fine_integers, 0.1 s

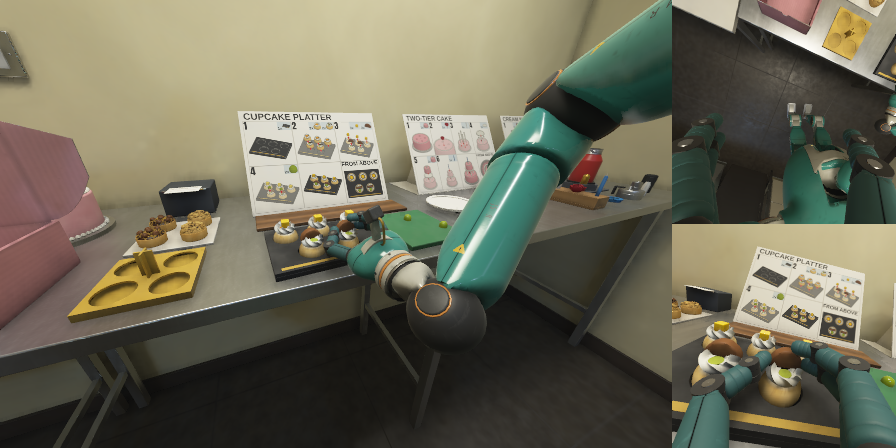R 466 -318 54, 96 -29 -1, -27 -92 27, 26, tips 0 -22 145, 12 16 144, -12 26 147. L 382 215 412, -1 -1 -100, 0 -100 1, 126, tips 0 75 145, 12 -74 147, -12 -74 147. Base. Head -39 24. Camera 179 -59 232, 71 -58 -41, -63 -77 0
46561,-31827,5371,19902,-131,18889,2586,0,-2230,14474,1152,1571,14434,-1151,2562,14667,38235,21540,41196,31361,-3,-90,12610,0,7514,14544,1152,-7406,14654,-1151,-7406,14654,0,0,0,-6869,4198

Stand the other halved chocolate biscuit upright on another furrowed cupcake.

46561,-31826,5070,19918,-124,18875,1099,0,-1438,14233,1151,1569,14424,-1151,1280,14349,38239,21540,41190,31361,-2,-93,12610,0,7514,14544,1152,-7406,14654,-1152,-7406,14654,-4,2,0,-6861,4194
